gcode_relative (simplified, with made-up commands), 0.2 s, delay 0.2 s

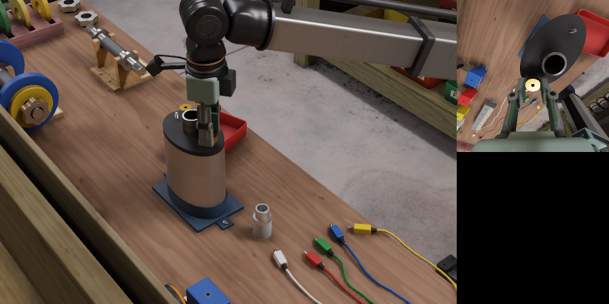R 897 -380 199, 0 0 -100, -79 -61 0, 27. Camera 1491 504 1011, -45 -63 -63, -80 60 -2

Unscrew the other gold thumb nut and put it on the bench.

G91 G1 X0.0 Y0.0 Z0.7 A0.0 B0.0 C4.1 S22.7
